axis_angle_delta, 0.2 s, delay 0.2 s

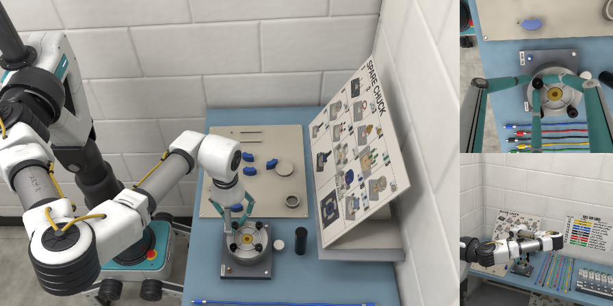R 479 -239 84, 0 1 -100, 84 -54 0, 21, tips 0 -16 199, 14 10 199, -15 9 199. Base. Camera 591 -821 1073, -10 64 -76, 99 5 -9

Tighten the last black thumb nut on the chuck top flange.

position: 0.2 0.1 0.1; gripper: 0.3; thumb: 0.0 0.8 0.0; index: 0.0 -0.2 0.0; middle: 0.5 -0.3 0.0
base: 0.0 0.0 0.0
